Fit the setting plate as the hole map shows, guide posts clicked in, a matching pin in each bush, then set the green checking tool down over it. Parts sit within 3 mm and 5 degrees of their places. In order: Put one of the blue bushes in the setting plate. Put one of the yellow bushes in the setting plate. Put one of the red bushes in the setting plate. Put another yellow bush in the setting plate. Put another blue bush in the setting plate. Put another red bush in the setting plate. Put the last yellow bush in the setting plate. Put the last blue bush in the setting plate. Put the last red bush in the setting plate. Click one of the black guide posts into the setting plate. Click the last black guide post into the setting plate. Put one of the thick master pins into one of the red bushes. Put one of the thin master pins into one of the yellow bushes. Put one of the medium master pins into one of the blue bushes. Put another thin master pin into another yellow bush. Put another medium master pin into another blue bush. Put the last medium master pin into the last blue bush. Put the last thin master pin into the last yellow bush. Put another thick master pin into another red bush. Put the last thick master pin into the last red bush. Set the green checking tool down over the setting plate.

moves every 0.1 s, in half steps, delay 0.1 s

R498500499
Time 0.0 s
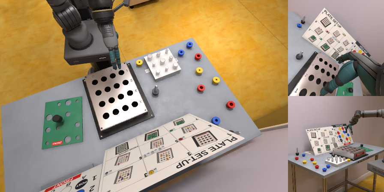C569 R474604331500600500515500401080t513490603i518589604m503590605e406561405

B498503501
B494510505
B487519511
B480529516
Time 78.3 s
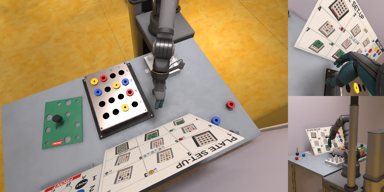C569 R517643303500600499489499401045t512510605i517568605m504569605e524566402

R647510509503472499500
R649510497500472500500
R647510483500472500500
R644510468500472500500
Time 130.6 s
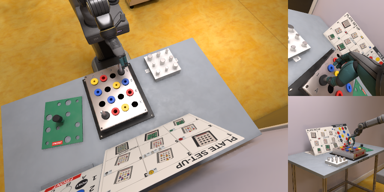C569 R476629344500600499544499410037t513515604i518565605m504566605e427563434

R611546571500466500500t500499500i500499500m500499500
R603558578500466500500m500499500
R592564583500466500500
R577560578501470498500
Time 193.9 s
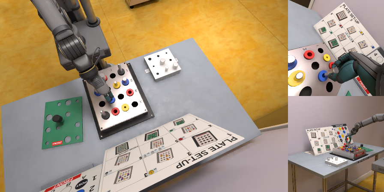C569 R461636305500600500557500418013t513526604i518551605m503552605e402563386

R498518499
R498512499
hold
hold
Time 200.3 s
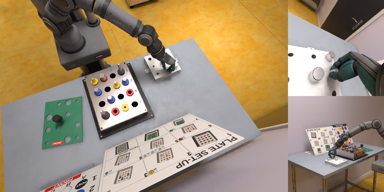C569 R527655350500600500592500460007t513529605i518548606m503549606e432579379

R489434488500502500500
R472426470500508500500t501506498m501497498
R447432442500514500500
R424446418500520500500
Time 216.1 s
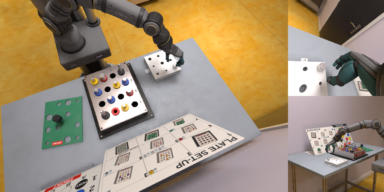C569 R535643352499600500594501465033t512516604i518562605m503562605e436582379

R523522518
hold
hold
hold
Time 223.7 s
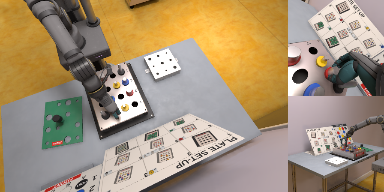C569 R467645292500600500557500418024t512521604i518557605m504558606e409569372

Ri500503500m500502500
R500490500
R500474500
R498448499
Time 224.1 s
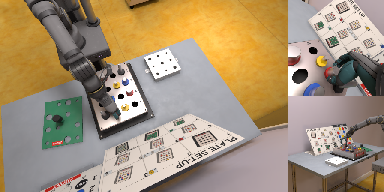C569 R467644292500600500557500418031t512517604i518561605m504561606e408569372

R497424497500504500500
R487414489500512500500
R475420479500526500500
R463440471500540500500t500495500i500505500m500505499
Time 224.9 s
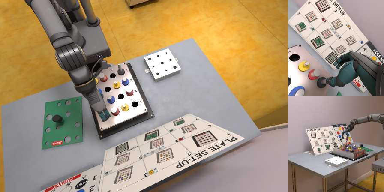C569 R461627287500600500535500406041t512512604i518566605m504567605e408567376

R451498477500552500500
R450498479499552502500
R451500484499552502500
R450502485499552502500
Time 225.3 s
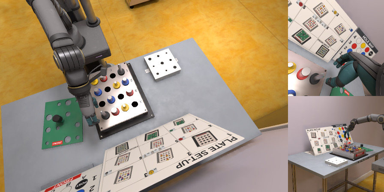C569 R453627283500600501508501400043t512512604i518568605m504567605e410568376

R449504487499552502500
R449504489500552500500
R449506494500552500500
R451506496500552500500
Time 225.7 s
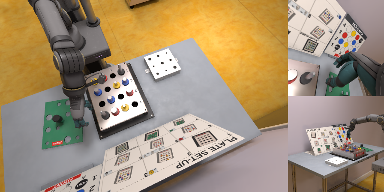C569 R445628281500600501479501402043t512512604i518568605m504567605e412569376

R450508498499552502500
R450510498499552502500
R448514499499552502500
R447514501500552500500
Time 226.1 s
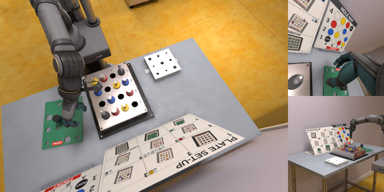C569 R437629281500600500450500414043t512512604i518568605m504567605e415570375

R448516504500552500500
R448514504500552500500
R450514504500552500500
R448514506500552500500
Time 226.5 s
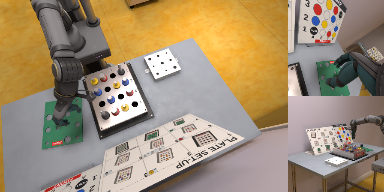C569 R430631281500600500430500429043t512512604i518568605m504567605e416571373

R448514506499552502500
R447514508499552502500
R449514506500552500500
R449516508502552501500
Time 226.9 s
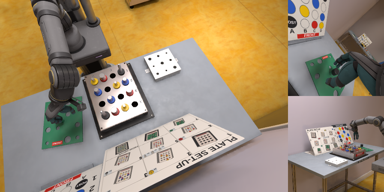C569 R422634282500600500413500451043t512512604i518568605m504567605e417573371

R449516506502552501500
R447516508502552501500
R448514506500552500500
R448516506500552500500
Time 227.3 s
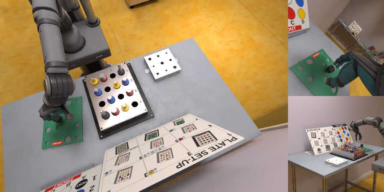C569 R414636284500600500403500478043t512512604i518568605m504567605e418576367

R450518504500550500500
R453520503500548500500
R459522503500542500500
R468522502500532500500
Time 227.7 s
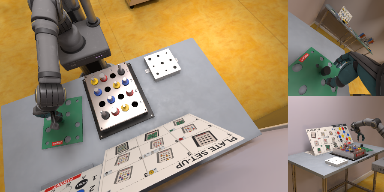C569 R405639285500600500400500508043t512512604i518568605m504567605e418581361

R477522501500522500500
R485520501500514500500
hold
R496506501
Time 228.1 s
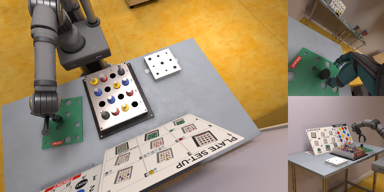C569 R402642285500600500402500520043t512512604i518568605m504567605e418582359

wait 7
R500500500
hold
hold
R500516500
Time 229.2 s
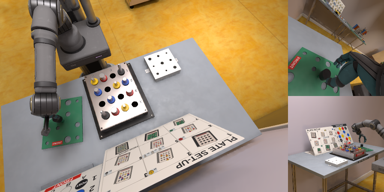C569 R401643285500600500402500522043t512512604i518568605m504567605e418583359

R500534500
R500550500
R500556500t500504500i500497500m500497500
R500548500t500509500i500492500m500491500
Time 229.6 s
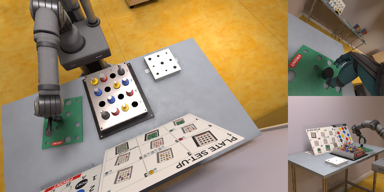C569 R401648285500600500402500522043t512512604i518568605m504567605e418583358

R500538500t500512500i500488500m500488500
R500524500t500511500i500488500m500488500
Rt501501500i500500499m500500499
Rt502507498i500497499m500501499
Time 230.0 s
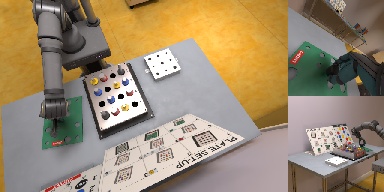C569 R401654285500600500402500522026t512519605i518559606m503556606e419585357

Rt502514496i499493498m500500498
R498500499t502511497i499494499
Ri499493498m500498499
R498488499t502511497i500492498m500497499
R498468499t502514497i500490498m500495500
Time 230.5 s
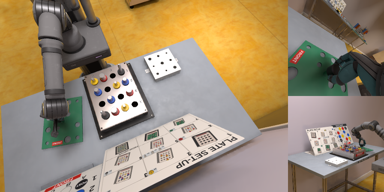C569 R402655285500600500402500521025t512520604i517559605m503558604e420585357

R504436501500492500500
R512400502500482500500t502516496i499489497m500496499
R522386503500470500500i499487497
R530394504500460500500t501511497i500492498m500496499
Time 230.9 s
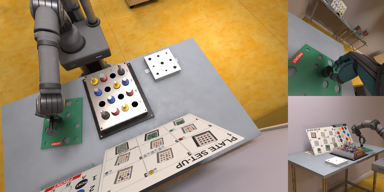C569 R403642285500600500401500514005t514534601i517550603m503553604e418581361

R535414503500452500500i500495499m500496499
R530436504500456500500t499491504i500504503m500499502
R520462503t499493503i500504502m500502501
Rt499491503i500506502m500502501
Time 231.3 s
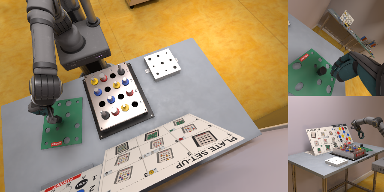C569 R408631286500600500400500493004t514533602i517549604m503551604e417576366

Ri500501501m500500501
R501498498500498500500
hold
hold
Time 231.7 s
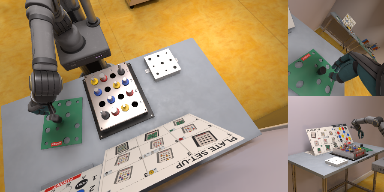C569 R409630286500600500401500489012t513527604i517552606m503552606e417575368

R494508498500506500500t500499501i500501500m500501500
R491516497500514500500t500493501i500507500m500507500
R482532496500524500500t500488500i500512500m500512500
R477542494500532500500t500486500i500515500m500514500
R471548492500536500500
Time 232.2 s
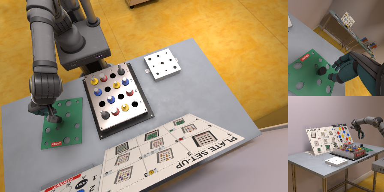C569 R408632286500600500400500495023t513522605i517557606m503558606e417576366

R471548492500538500500
R475544494500532500500
R478536495500528500500
R484528497500520500500
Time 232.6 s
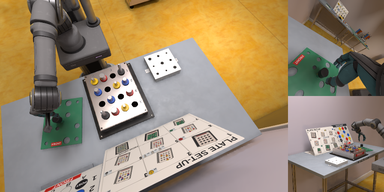C569 R403639285500600500401500514043t513512605i517568606m503567606e418581360

R489520496500514500500
hold
hold
hold
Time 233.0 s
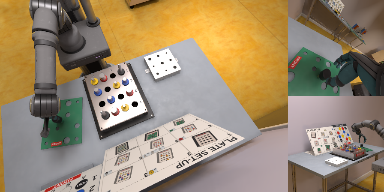C569 R401643284500600500403500523043t513512605i517568606m503567606e418584358

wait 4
R497516501500502500500
R499532502
R499550502
R500556500t500505500i500497500m500496500
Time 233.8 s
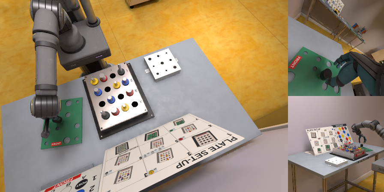C569 R401645284500600500403500524043t513512605i517568606m503567606e418584357

R498550499t500510500i500492500m500491500
R498538499t500514500i500488500m500487500
R497524501i500487500m500488500
Rt500500499i500494499m500494499
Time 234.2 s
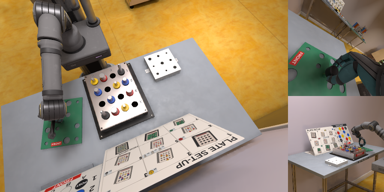C569 R401653284500600500403500524029t512519605i517561606m503559606e419586356

Rt501508498m500499499
Rt502520494i500491497m501497498
Rt504530490i499485495m501494497
Rt504530489i499483494m501492496
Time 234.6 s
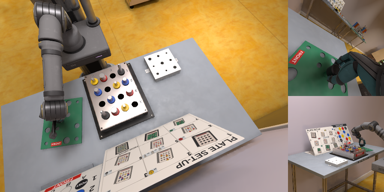C569 R401655284500600500403500524025t512519605i518558605m503556605e420587356

R499494497i499482494
R499482497m500492497
R498466499
R498448499
R499430502
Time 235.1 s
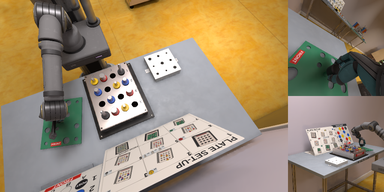C569 R401652284500600500403500524023t512521604i518558605m503556605e419586356

R500414500
R500400500
R498402499
R497416501
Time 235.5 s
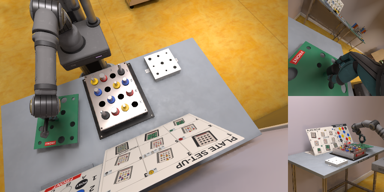C569 R401642284500600500403500524023t512521604i518558605m503556605e418584358

R497436501
R497458501
R500476500
hold
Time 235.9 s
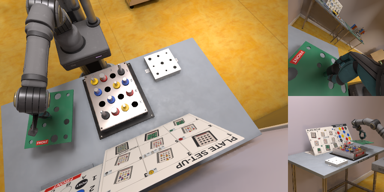C569 R401631284500600500403500524023t512521604i518558605m503556605e417582358

R500494500
hold
hold
R504492501500492500500
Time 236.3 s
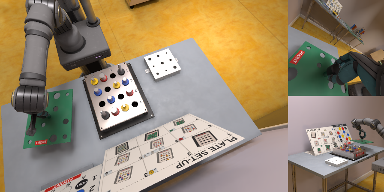C569 R401630284500600500403500524023t512521604i518558605m503556605e416582358

R512486502500484500500
R522478503500470500500
R528472505500460500500
R534470505500452500500
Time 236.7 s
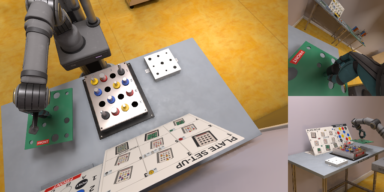C569 R403629284500600500402500518023t512521604i518558605m503556605e417581360

R536468506500450500500
R539468504500448500500
R539468504500450500500
R537470502500450500500
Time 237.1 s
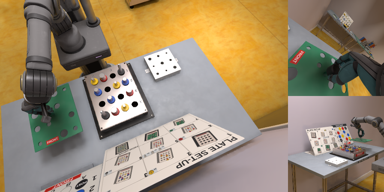C569 R408624285500600500400500491023t512521604i518558605m503556605e417576367

R537474502500450500500t505528489
R540476501501448498500
R540478501501448498500
R540480501501448498500
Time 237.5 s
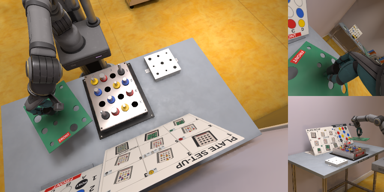C569 R415620285500600500408500461023t513521604i518559606m503556605e414571373

R540484501500448500500
R540486501500450500500
R538488500498450499500
R538490500498450499500
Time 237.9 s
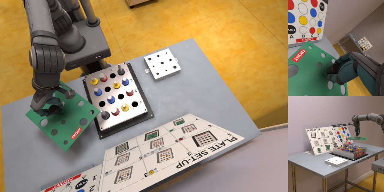C569 R421619285500600501420500440023t514521604i518559606m503556605e412568376

R538492500498448499500
R540492501500448500500t502527490i499480493
R540494501500448500500
R538492500500450500500
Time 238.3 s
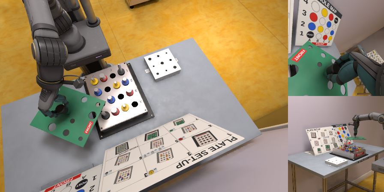C569 R428618285500600500443500418023t514521604i518559606m503556605e409566380

R537494502501450498500
R537492502501450498500
R537494504500448500500
R537494504498448499500
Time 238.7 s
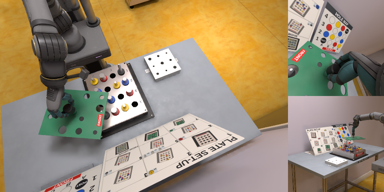C569 R434618285500600500464500407023t514521604i517559606m503556605e407565382

R536492506498448499500
R536492506501450498500
R534492507501450498500
R535492509501448498500
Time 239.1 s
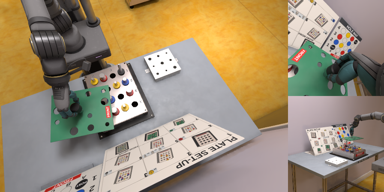C569 R439617286500600500491500400023t514521604i517559606m503556605e405564383

R532494511498448499500t501527490
R532494511498448499500
R534494513500448500500
R531492515500450500500
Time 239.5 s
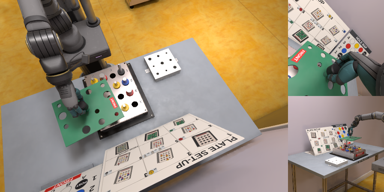C569 R445617288500600500519500402023t513521604i517559606m503556605e404564383

R530492516500450500500
R530492518501450498500
R527492520501448498500
R528494524501448498500
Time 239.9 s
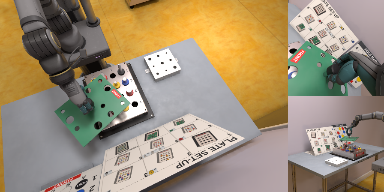C569 R450616290500600500545500411023t513521604i517559606m503556605e403564383

R527494526500448500500
R525494527500448500500
R524492529500448500500
R523492531501448498500
